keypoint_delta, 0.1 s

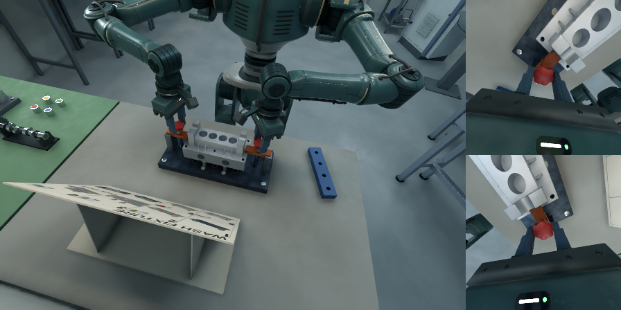R -144 477 491, -1 100 0, -48 0 -88, 36. L 109 478 429, 1 100 0, -29 0 96, 36. Base. Camera 618, 4 78 62, 100 -6 0

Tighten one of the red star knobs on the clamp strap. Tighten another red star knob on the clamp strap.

R501501501492500458512500534 L497501500527500491476500508 B500500500
